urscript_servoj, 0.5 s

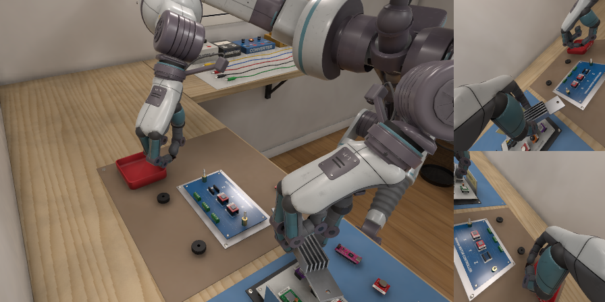R joints -14 120 53 125 80 -57 53, 669 -222 918, -10 -2 -99, 97 23 -10, 0, tips 24 42 134, 29 67 137, 9 55 79. L joints 110 52 -57 123 71 -82 33, 683 124 958, 0 1 -100, -85 53 0, 15, tips 22 -33 153, 23 -81 155, 9 -56 79. Torso joints 274. Camera 985 247 1322, -60 -56 -57, -69 72 2
servoj([-0.2434, 2.1018, 0.9187, 2.1757, 1.3914, -0.9954, 0.9322]) # right
rq_move(255) # right
set_thumb([0.024, 0.042, 0.134]) # right
set_index([0.029, 0.067, 0.137]) # right
set_middle([0.009, 0.055, 0.079]) # right
servoj([1.9262, 0.9022, -0.9952, 2.1401, 1.2410, -1.4304, 0.5845]) # left
rq_move(223) # left
set_thumb([0.022, -0.033, 0.153]) # left
set_index([0.023, -0.081, 0.155]) # left
set_middle([0.009, -0.056, 0.079]) # left
set_torso([0.274])

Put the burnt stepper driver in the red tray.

servoj([-0.3198, 2.0225, 0.9437, 1.9639, 1.7344, -0.9525, 0.1186]) # right
set_thumb([0.025, 0.050, 0.130]) # right
set_index([0.029, 0.059, 0.132]) # right
servoj([1.9245, 0.9036, -0.9955, 2.1399, 1.2412, -1.4294, 0.5834]) # left
rq_move(255) # left
set_thumb([0.025, -0.060, 0.145]) # left
set_index([0.028, -0.055, 0.146]) # left
set_torso([0.275])
